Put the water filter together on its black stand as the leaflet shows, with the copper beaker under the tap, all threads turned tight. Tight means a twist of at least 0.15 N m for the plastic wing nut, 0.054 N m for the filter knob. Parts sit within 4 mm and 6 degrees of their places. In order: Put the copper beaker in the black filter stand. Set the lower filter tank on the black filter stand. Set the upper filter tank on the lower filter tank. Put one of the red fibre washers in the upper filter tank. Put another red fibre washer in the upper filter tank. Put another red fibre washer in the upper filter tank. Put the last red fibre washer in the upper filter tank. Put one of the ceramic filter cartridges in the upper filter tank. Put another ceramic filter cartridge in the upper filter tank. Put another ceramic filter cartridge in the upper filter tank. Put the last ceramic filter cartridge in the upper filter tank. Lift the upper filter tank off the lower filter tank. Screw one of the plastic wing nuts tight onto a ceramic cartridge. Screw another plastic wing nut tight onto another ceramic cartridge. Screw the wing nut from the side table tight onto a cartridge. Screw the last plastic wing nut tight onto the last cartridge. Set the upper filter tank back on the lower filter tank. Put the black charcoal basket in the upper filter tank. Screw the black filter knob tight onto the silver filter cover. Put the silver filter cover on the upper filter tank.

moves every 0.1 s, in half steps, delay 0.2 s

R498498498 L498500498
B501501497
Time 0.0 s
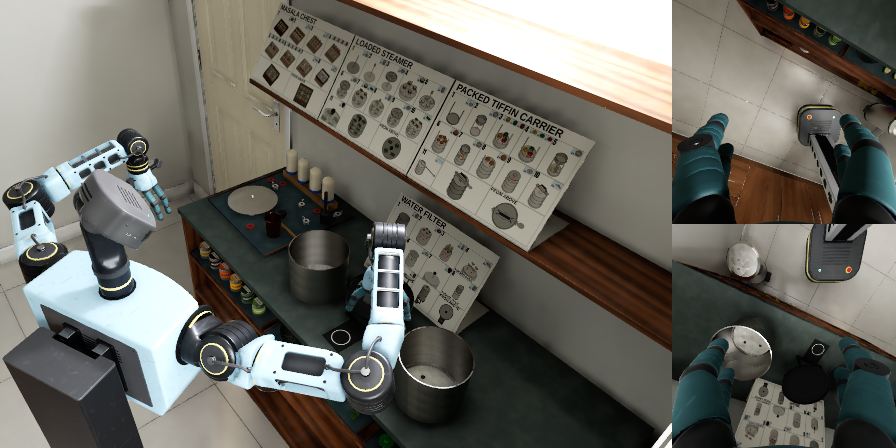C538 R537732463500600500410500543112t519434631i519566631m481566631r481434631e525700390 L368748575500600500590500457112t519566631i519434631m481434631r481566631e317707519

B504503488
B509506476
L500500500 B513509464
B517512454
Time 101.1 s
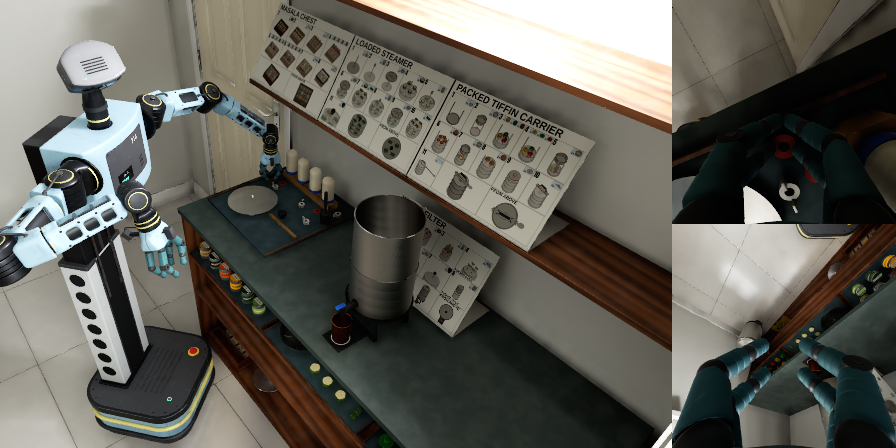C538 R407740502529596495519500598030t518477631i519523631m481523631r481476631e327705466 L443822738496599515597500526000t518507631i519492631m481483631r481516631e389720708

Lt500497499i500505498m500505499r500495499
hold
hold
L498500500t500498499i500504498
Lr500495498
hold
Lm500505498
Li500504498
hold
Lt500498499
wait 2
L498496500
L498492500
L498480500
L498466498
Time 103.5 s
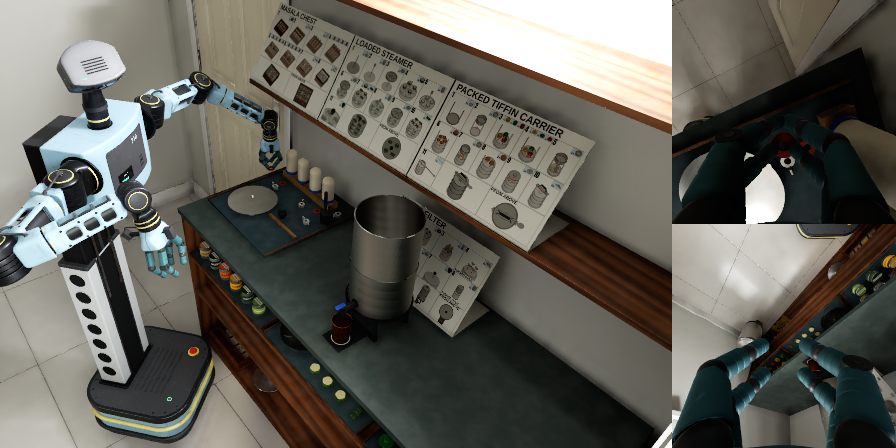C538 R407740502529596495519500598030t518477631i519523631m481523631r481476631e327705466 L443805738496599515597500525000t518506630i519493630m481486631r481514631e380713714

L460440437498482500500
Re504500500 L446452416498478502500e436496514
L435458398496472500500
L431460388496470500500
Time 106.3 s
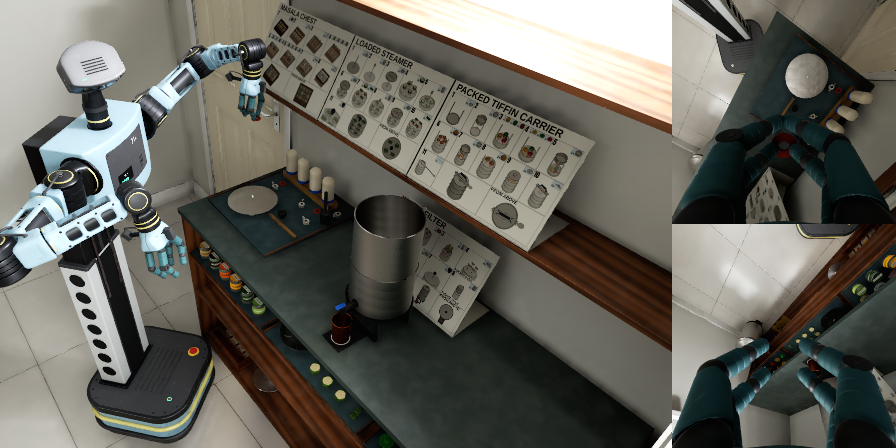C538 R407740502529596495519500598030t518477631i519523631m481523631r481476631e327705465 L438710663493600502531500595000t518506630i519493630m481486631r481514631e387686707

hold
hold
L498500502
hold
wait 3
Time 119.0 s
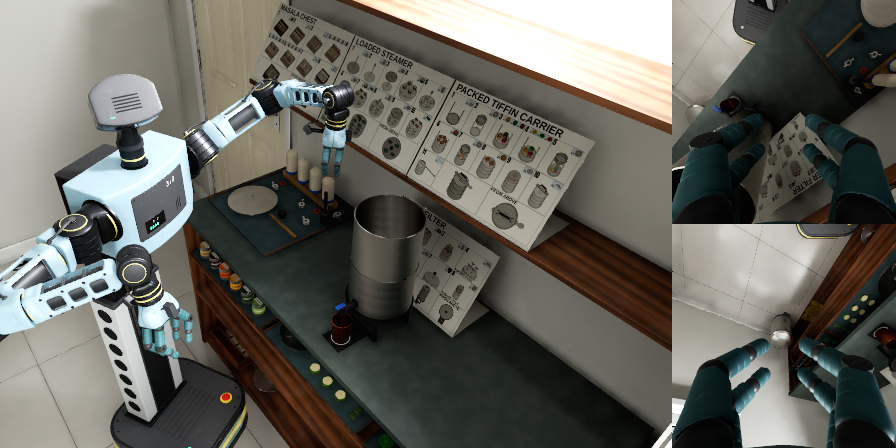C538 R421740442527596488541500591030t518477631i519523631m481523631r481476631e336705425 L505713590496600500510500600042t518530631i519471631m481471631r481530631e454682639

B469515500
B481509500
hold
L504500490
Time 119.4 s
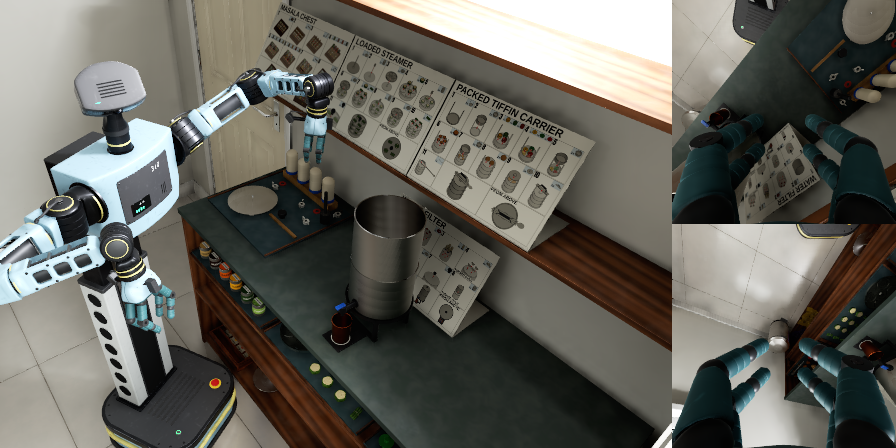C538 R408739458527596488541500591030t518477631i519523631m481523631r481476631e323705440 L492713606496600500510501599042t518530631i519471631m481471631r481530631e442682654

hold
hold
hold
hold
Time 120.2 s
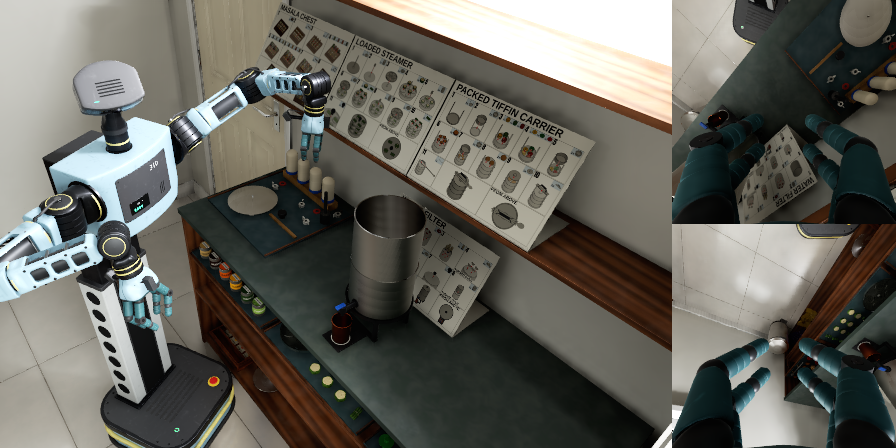C538 R407740459527596488541500591030t518477631i519523631m481523631r481476631e322705441 L491712606496600500510500600042t518530631i519471631m481471631r481530631e441682656

hold
hold
L492510510
L489524518
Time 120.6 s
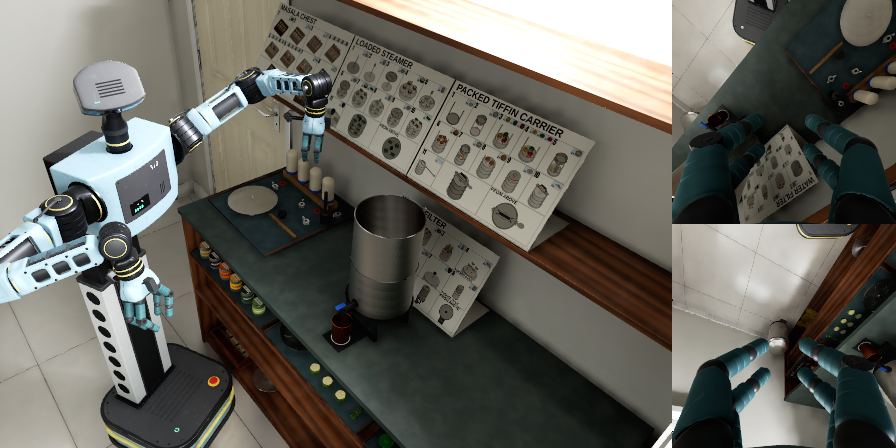C538 R408740458527596488541500591030t518477631i519523631m481523631r481476631e322705441 L492713606496600500510500600042t518530631i519471631m481471631r481530631e441682655

L483550532500498500500
L477574545500496500500
L468596561500494500500
L464610571500494500500
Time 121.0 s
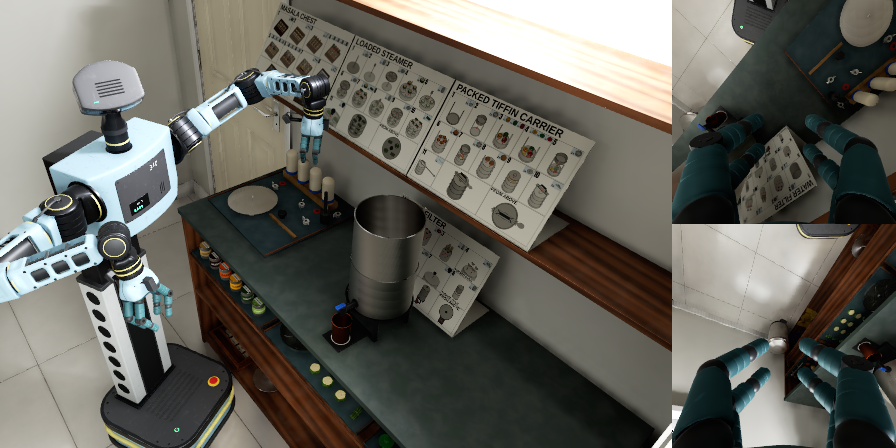C538 R407740458527596488541500591030t518477631i519523631m481523631r481476631e322705441 L491716608496600500510500600042t518530631i519471631m481471631r481530631e439685658

L462618575500494500500
L460620575500494500500
L460622573500494502500
L460620573500494502500
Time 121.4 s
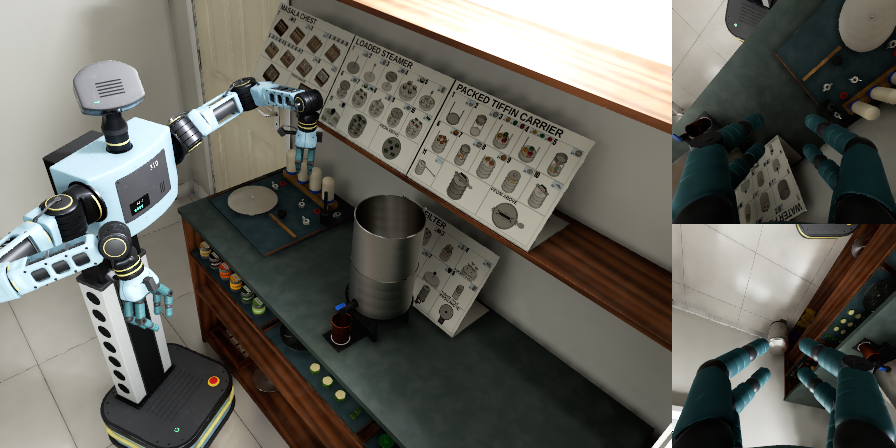C538 R407740458527596488541500591030t518477631i519523631m481523631r481476631e322705441 L485734619497600500506500600042t518530631i519471631m481471631r481530631e432697669

L460620573500494500500
L460620573500494500500
L460624575502494500500
L462628577502494500500
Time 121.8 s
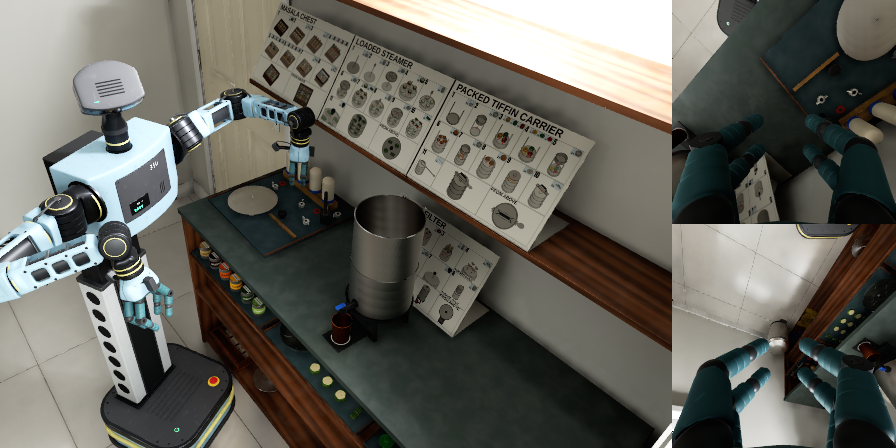C538 R407740458527596488541500591030t518477631i519523631m481523631r481476631e322705441 L479755631496600499503501600042t518530631i519471631m481471631r481530631e420711677

L470628575502494500500
L480622575500494500500
L496612582500494500500e482492505
L509600592500494498500e504478502
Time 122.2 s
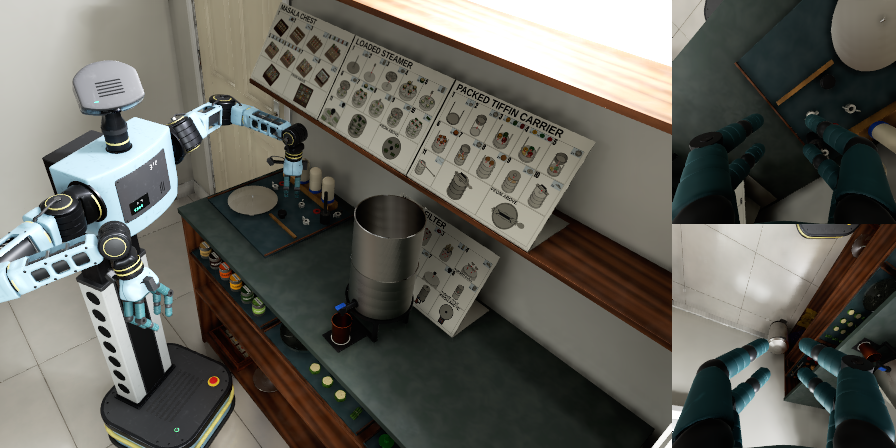C538 R407740459527596488541500591030t518477631i519523631m481523631r481476631e322705441 L473777644496600499499501600042t518530631i519471631m481471631r481530631e408718680

L525588605502494498500e524466499
L535578615502494498500e540466493
L539568613502494498500e552472487
L537556603500494498500e561482482
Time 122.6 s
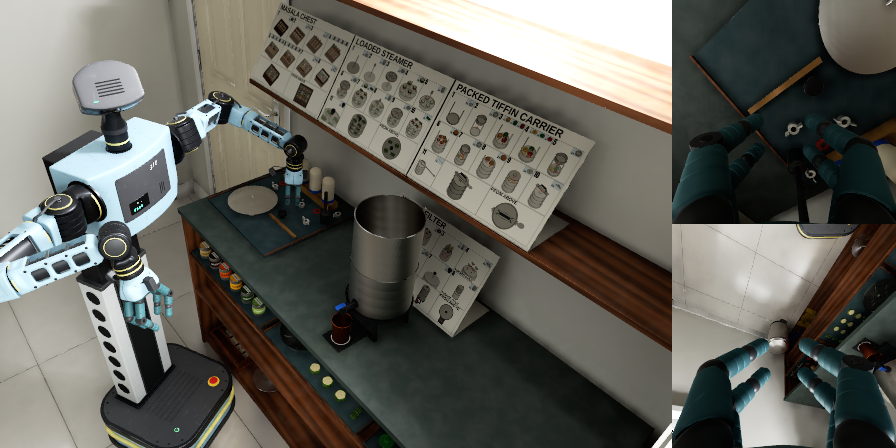C538 R407740458527596488541500591030t518477631i519523631m481523631r481476631e322705441 L474795659495600499496501600042t518530631i519471631m481471631r481530631e407715681

L530542577
L521528553
L511514528502498496500
hold
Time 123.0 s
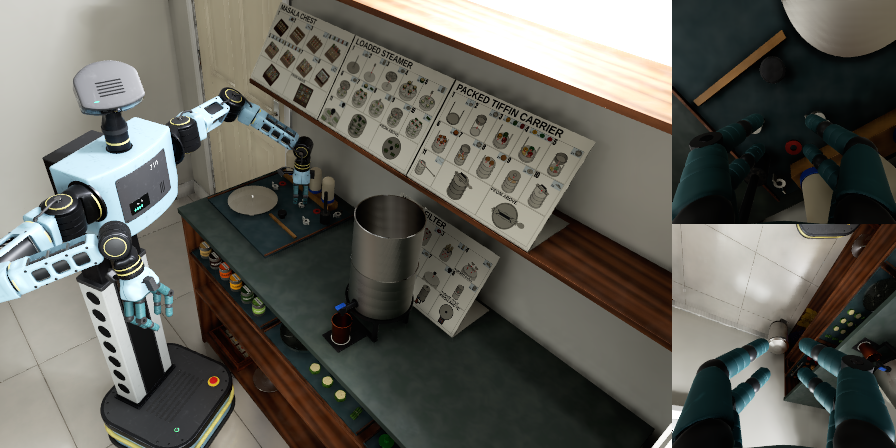C538 R408740459527596488541500591030t518477631i519523631m481523631r481476631e322705441 L479806677495600499493501600042t518530631i519471631m481471631r481530631e416711678

hold
hold
L500498498500500500500
hold
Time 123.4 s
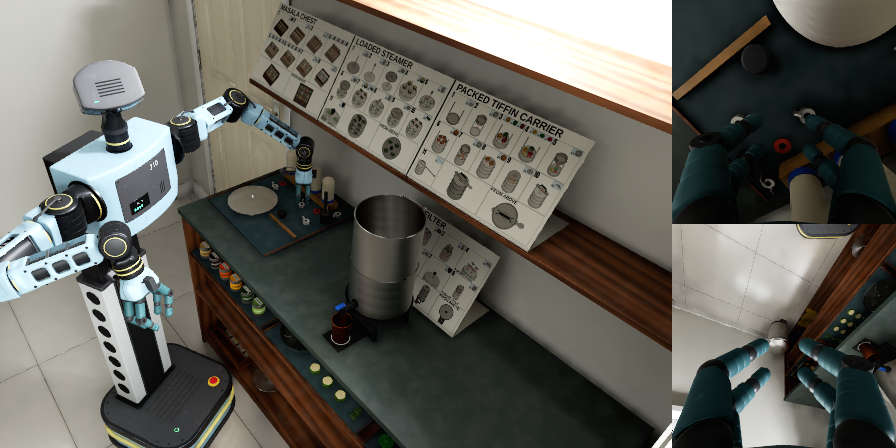C538 R407740459527596488541500591030t518477631i519523631m481523631r481476631e322705441 L481808681496600499492500600042t518530631i519471631m481471631r481530631e419711677

hold
hold
hold
hold
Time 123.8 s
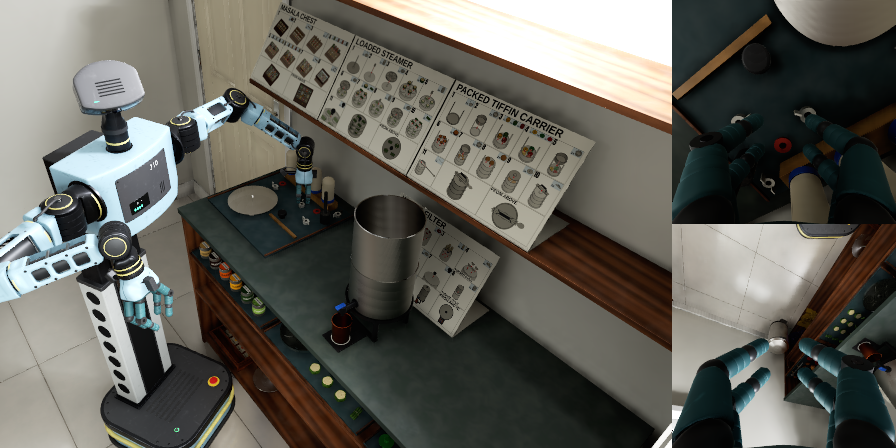C538 R407740459527596488541500591030t518477631i519523631m481523631r481476631e322705441 L481808680496600499492500600042t518530631i519471631m481471631r481530631e419711677

L496498498
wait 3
L512498500
L526498501
L546504501
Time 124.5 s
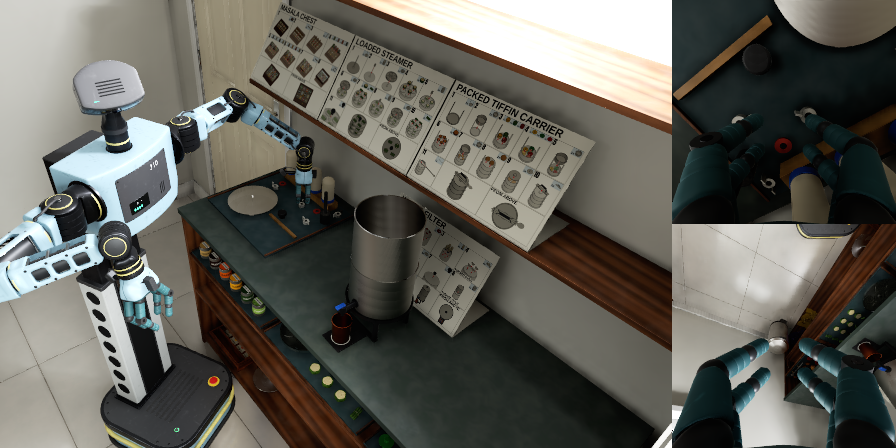C538 R407740459527596488541500591030t518477631i519523631m481523631r481476631e322705441 L481808680496600499492500600042t518530631i519471631m481471631r481530631e419711677

L556514502
L546538501e569518454
L528558501e557528458
L508568500
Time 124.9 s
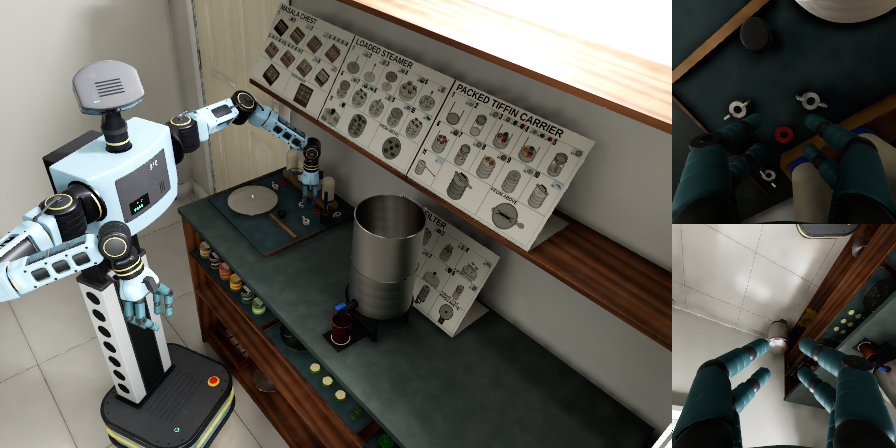C538 R407740459527596488541500591030t518477631i519523631m481523631r481476631e322705441 L489809680496600499492501600042t518530631i519471631m481471631r481530631e426711674

L500562500
L498544502
L498528500
L498512500
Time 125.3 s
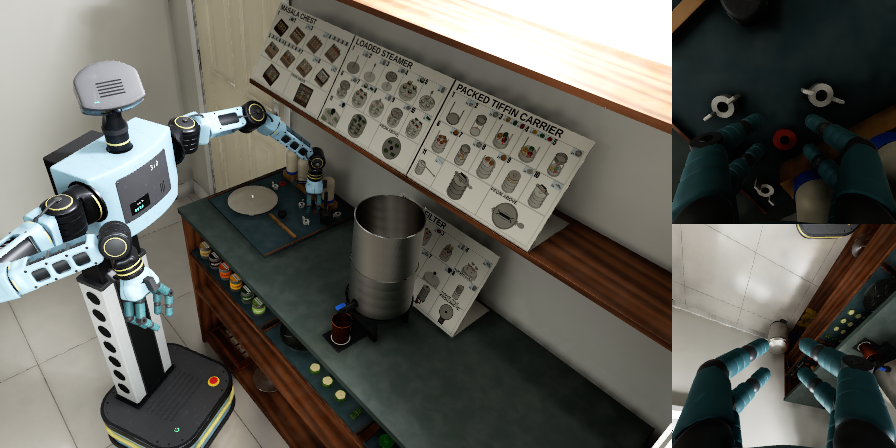C538 R407740459527596488541500591030t518477631i519523631m481523631r481476631e322705441 L491820681496600499492501600042t518530631i519471631m481471631r481530631e435716667

hold
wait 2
Lt500495500i500506500m500505500r500495500
hold
Lt500495500m500505500r500495500
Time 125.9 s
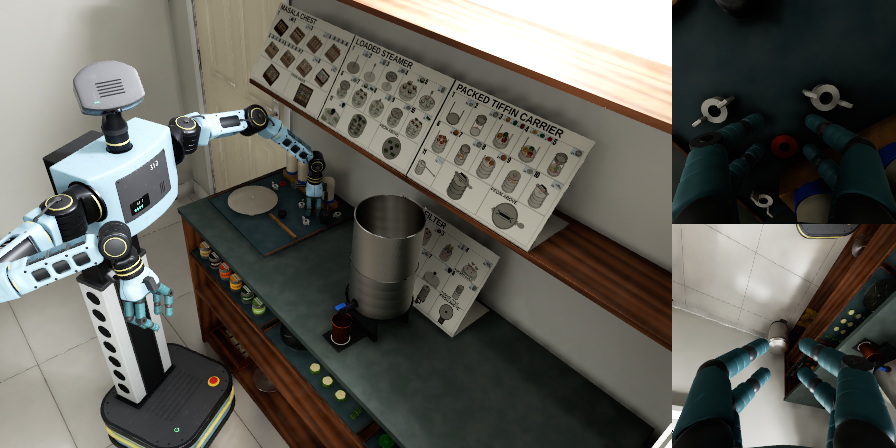C538 R407740459527596488541500591030t518477631i519523631m481523631r481476631e322705441 L491823681496600499492500600042t518530631i519471631m481471631r481530631e437719665

Lt500495500i500506500m500505500r500495500
Lt500495500i500506500m500505500r500495500
Lt500495500i500506500m500505500r500495500
Lt500495500i500506500m500505500r500495500
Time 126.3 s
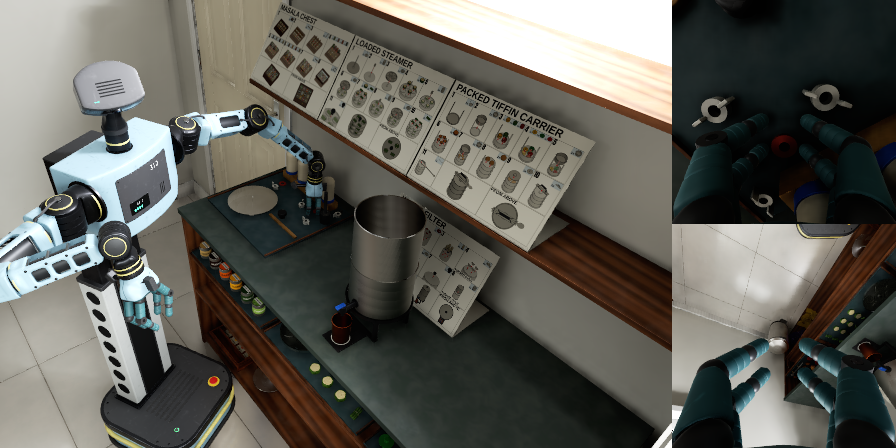C538 R407740459527596488541500591030t518477631i519523631m481523631r481476631e322705441 L491823681496600499492500600031t518524631i519477631m481476631r481525631e437718665

Lt500495500i500506500m500505500r500495500
Lt500495500i500506500m500505500r500495500
Lt500495500i500506500m500501500r500499500
Lt500495500i500506500m500499500r500501500
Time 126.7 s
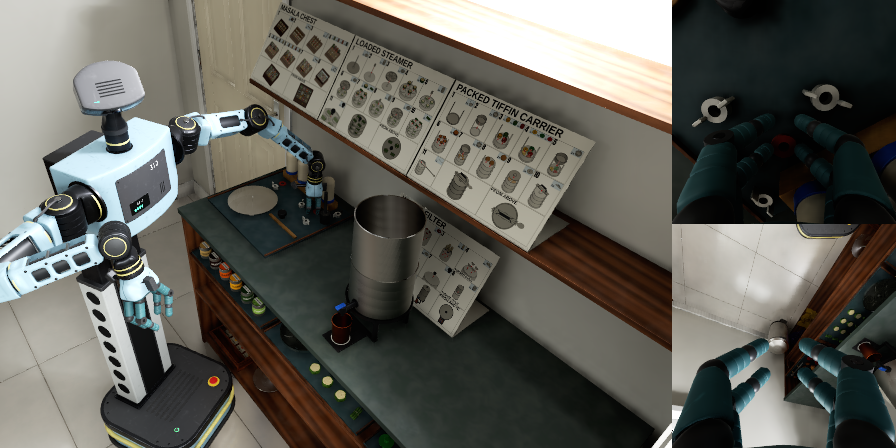C538 R407740459527596488541500591030t518477631i519523631m481523631r481476631e322705441 L491823681496600499492500600017t518518631i519484631m481481631r481519631e437718665

Lt500495500i500506500
Lt500495500i500506500
Lt500495500i500505500
Lt500495500
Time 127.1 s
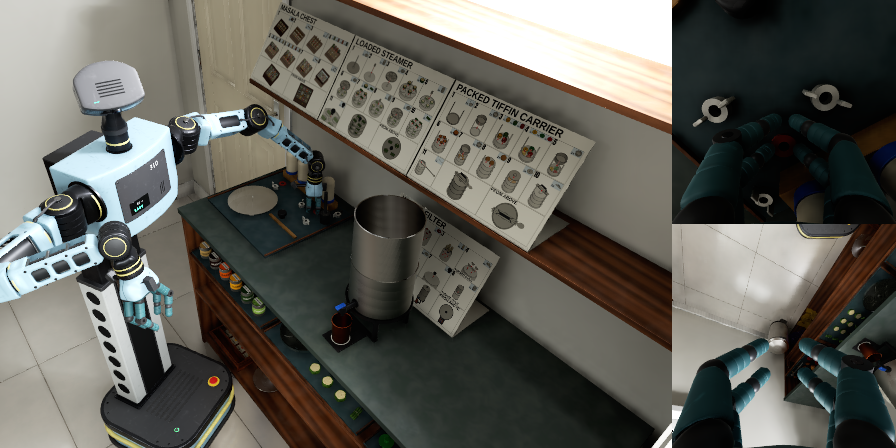C538 R407740458527596488541500591030t518477631i519523631m481523631r481476631e322705441 L491822681496600499492500600005t518512631i519491631m481482631r481519631e437718665

Lt500499499i500503498m500503499r500498499
Lt500497498i500507496m500508498r500492498
Lt500497498i500507497m500507498r500493498
Lt500496499
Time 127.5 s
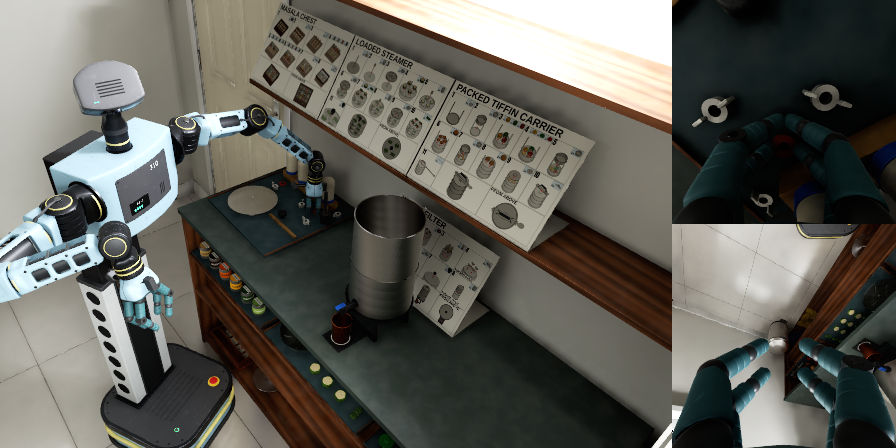C538 R407740459527596488541500591030t518477631i519523631m481523631r481476631e322705441 L491823681496600499492500600000t518507631i519494632m481482631r481519631e437718665

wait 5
Lt500497498
hold
Li500505497
Lt500498499i500505498
hold
hold
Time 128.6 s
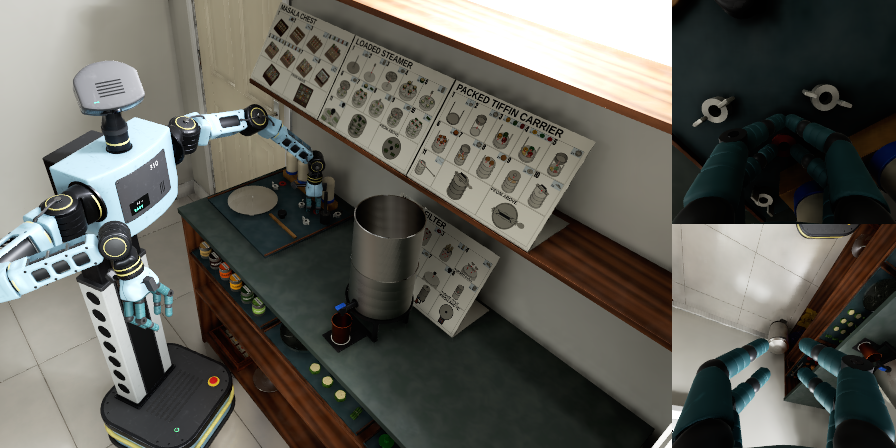C538 R407740458527596488541500591030t518477631i519523631m481523631r481476631e322705441 L491822681496600499492500600000t518508630i519495630m481486630r481515630e437718665

hold
Li500504498
hold
hold
hold
Lt500498499
hold
hold
hold
hold
hold
hold
hold
Lt500498499
Li500503498
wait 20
L498496500
L498490500
L498480500
L498468500
L496454500
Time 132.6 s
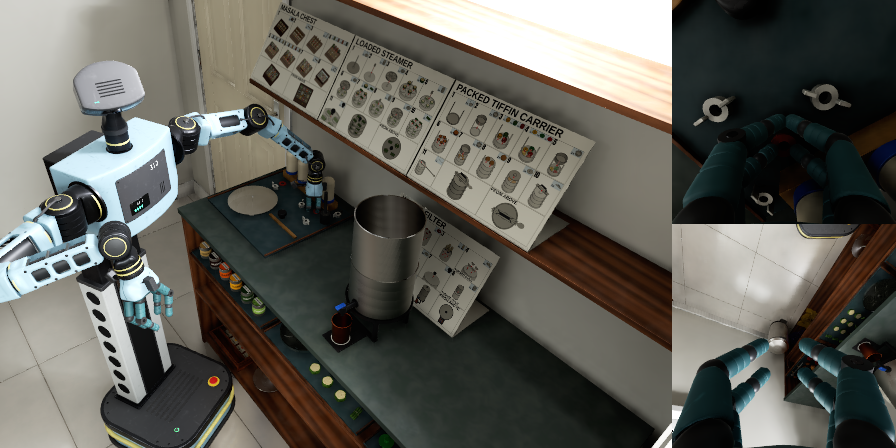C538 R407740459527596488541500591030t518477631i519523631m481523631r481476631e322705441 L491822681496600499492500600000t518508630i519495630m481486630r481514630e436718665

L492442500
L482440499
L470444497
L452452489500504500500
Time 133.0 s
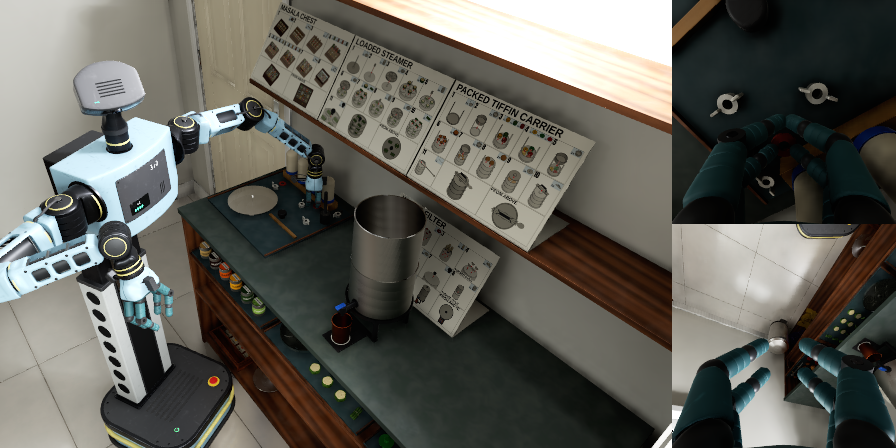C538 R407740459527596488541500591030t518477631i519523631m481523631r481476631e322705441 L491814681496600499492500600000t518508630i519495630m481486630r481514630e433715669

L437458476500508500500
L429454458500514500500
L428446444500522502500
L430432426498530502500
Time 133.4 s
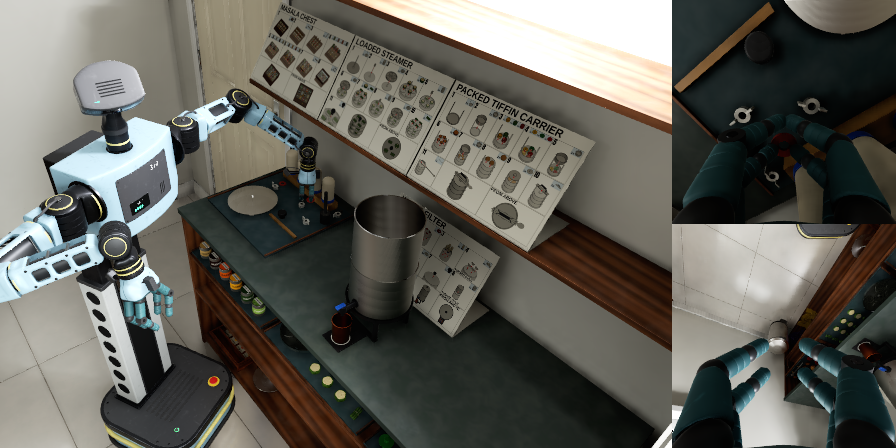C538 R407740459527596488541500591030t518477631i519523631m481523631r481476631e322705441 L483806678497600500495500600000t518508630i519495630m481486630r481514630e422711676

L432420412498534502500
L437410404498538500500
L441404404500540502500
L455398409500540502500
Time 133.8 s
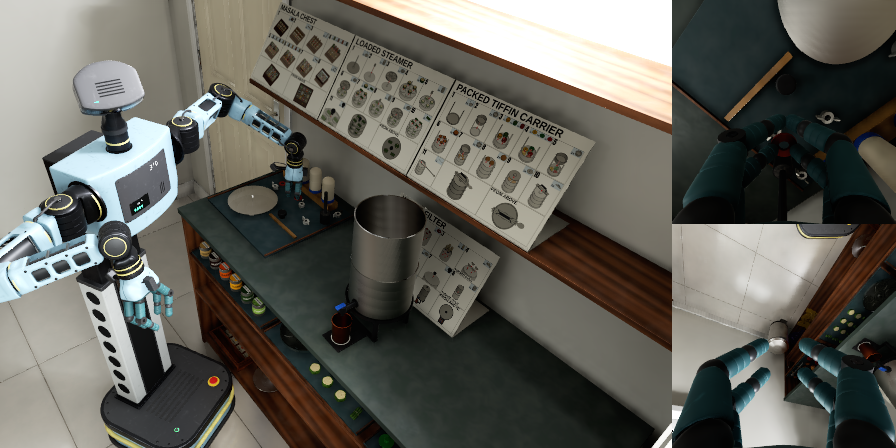C538 R407740459527596488541500591030t518477631i519523631m481523631r481476631e322705441 L472795666497600500511500599000t518508630i519495630m481486630r481514630e407709681

L470392413500540502500
L490386418498540502500
L502380420498540502500
L508380422498538504500
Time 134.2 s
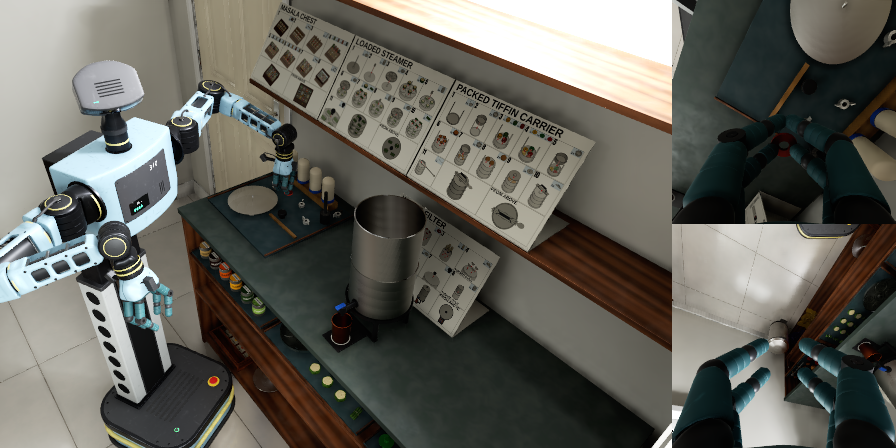C538 R407740458527596488541500591030t518477631i519523631m481523631r481476631e322705441 L465777651498600502533499594000t518508630i519495630m481486630r481514630e399707683

L510382426498538504500
L512382426498538502500
L512380424498540502500
L512376420500540502500
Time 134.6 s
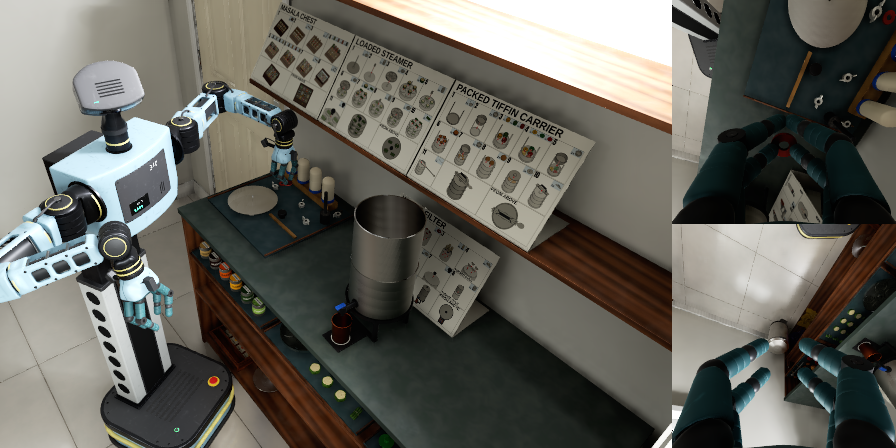C538 R407740458527596488541500591030t518477631i519523631m481523631r481476631e322705441 L467757638497600503553499585000t518508630i519495630m481486630r481514630e405706682

L512378422500538502500
L510398434498532502500
L505420448498526502500
L503438458498522502500e549484469
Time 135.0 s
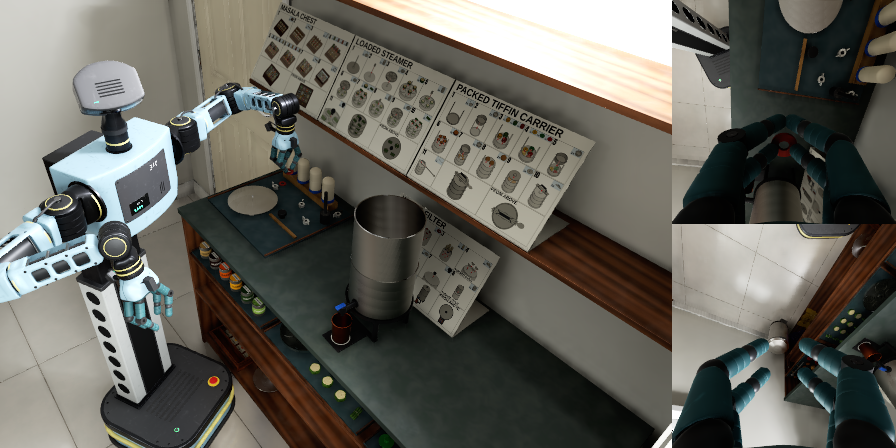C538 R407740458527596488541500591030t518477631i519523631m481523631r481476631e322705441 L469737626498600504570499571000t518508630i519495630m481486630r481514630e419705678

L503444464498520502500e543480469
Re500498500 L505434460500522502500e537448471
L507422454500524500500e533428465
L507420454500522500500e527422465
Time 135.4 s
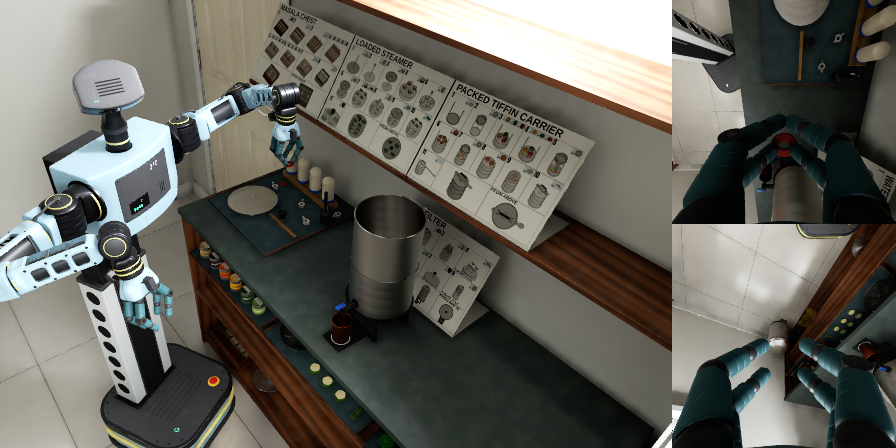C538 R407740458527596488541500591030t518477631i519523631m481523631r481476631e322704441 L470726619498600503579500561000t518508630i519495630m481486630r481514630e428703672

L505426464500518498500e517428470
L501456480
hold
L498496500500502500500
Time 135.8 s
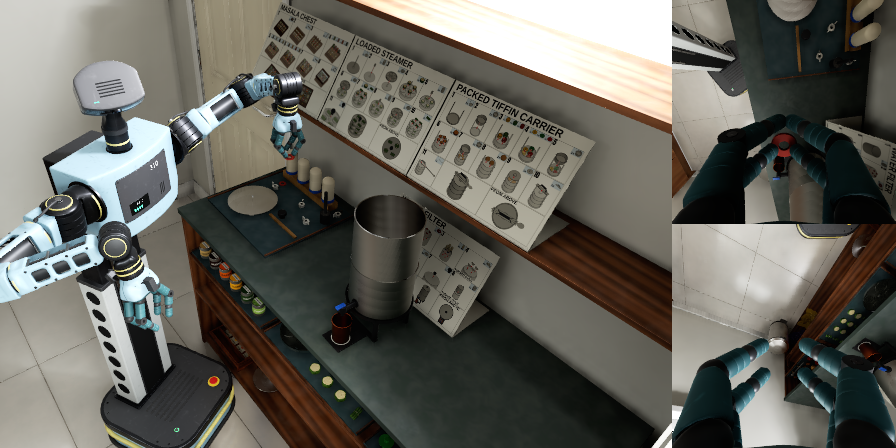C538 R407740458527596488541500591030t518477631i519523631m481523631r481476631e322705441 L472714611498600503586500551000t518508630i519495630m481486630r481514630e433692667

hold
hold
hold
hold
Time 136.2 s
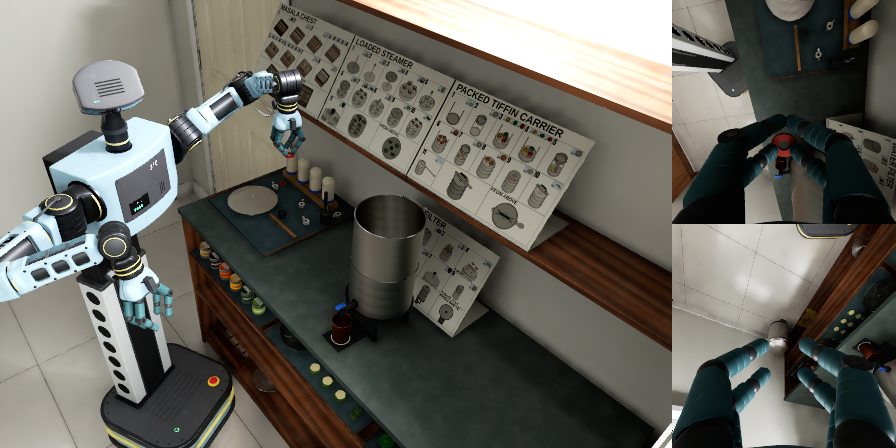C538 R407740459527596488541500591030t518477631i519523631m481523631r481476631e322705441 L472713611498600503587500550000t518508630i519495630m481486630r481514630e434690666

B504499497
L496498502 B513497490
B526494480
B538492470
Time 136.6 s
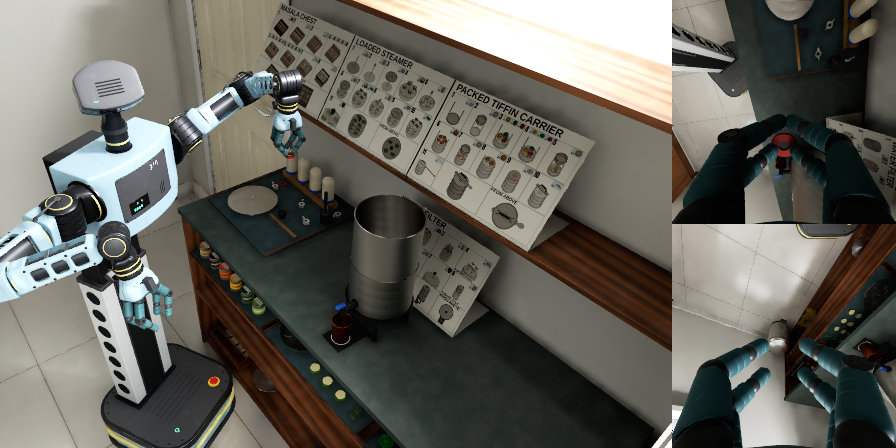C538 R407740458527596488541500591030t518477631i519523631m481523631r481476631e322705441 L472713610498600503587500550000t518508630i519495630m481486630r481514630e434690666

B547489463
B551488460
L502500494 B551487461
B547489463
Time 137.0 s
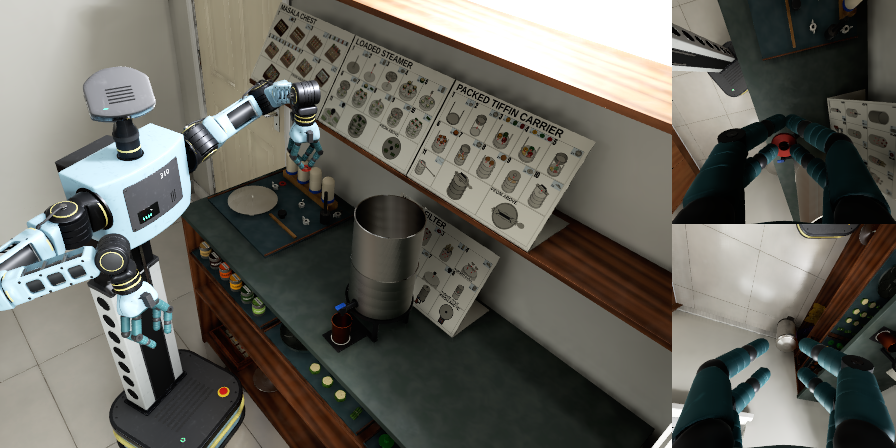C538 R411740443525596486549500587030t518477631i519523631m481523631r481476631e324705435 L489713589498600503591500542000t518508630i519495630m481486630r481514630e453690650

B539491469
B528494477
B515496488
hold
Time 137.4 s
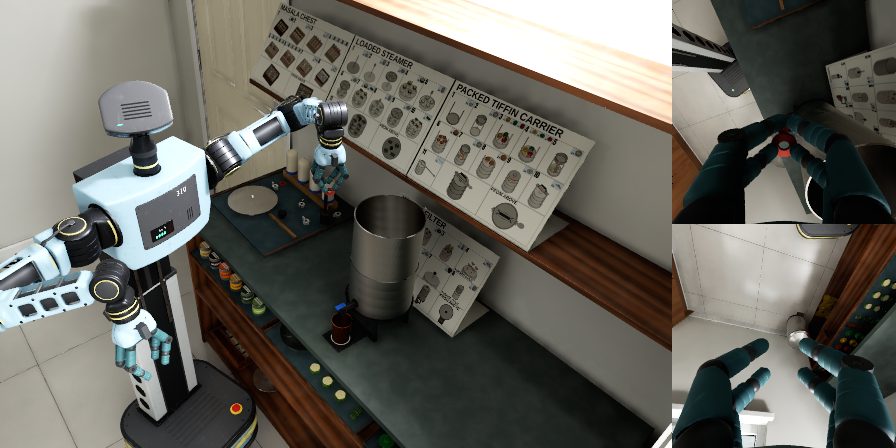C538 R413740425524596484558500582030t518477631i519523631m481523631r481476631e325705427 L506713562498600504595500533000t518508630i519495630m481486630r481514630e476690627

hold
hold
hold
hold
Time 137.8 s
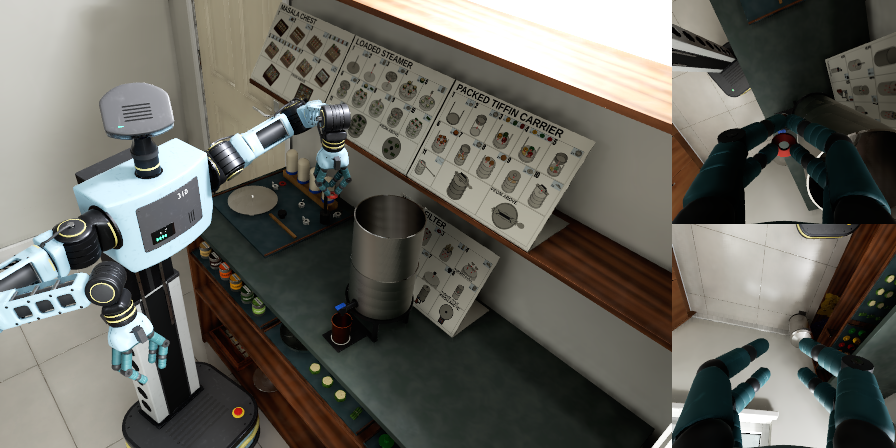C538 R412740424524596483559500581030t518477631i519523631m481523631r481476631e325705425 L506712560499600504595500531000t518508630i519495630m481486630r481514630e481690622

hold
hold
hold
hold
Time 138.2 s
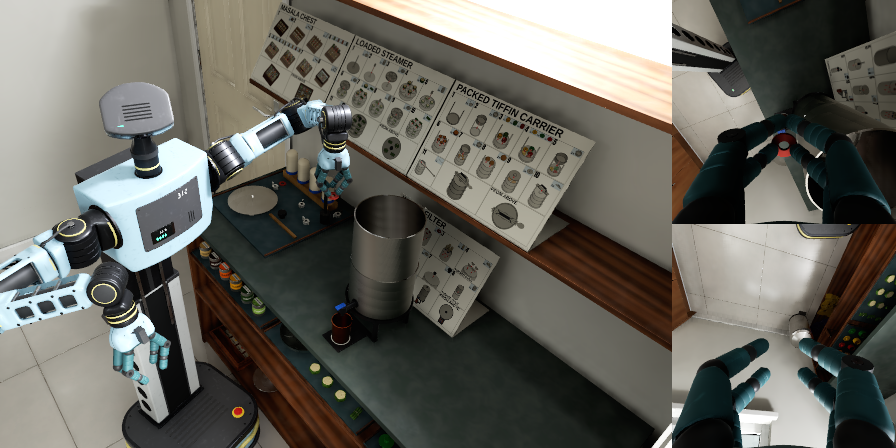C538 R413740423523596483559500581030t518477631i519523631m481523631r481476631e326705425 L508713559498600504595500531000t518508630i519495630m481486630r481514630e481690622

hold
hold
hold
hold
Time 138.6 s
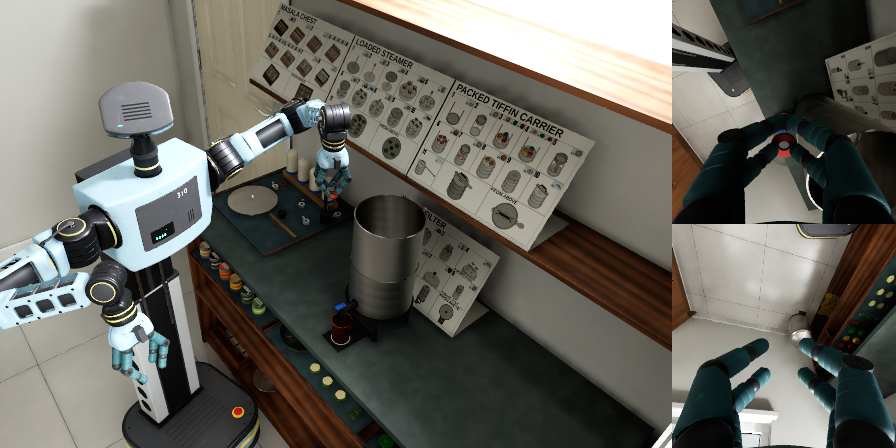C538 R412740424524596483559500581030t518477631i519523631m481523631r481476631e325705425 L507713560499600504595500531000t518508630i519495630m481486630r481514630e481690622

hold
L508498496500504500500
L522500489500508500500
L547500473500516500500
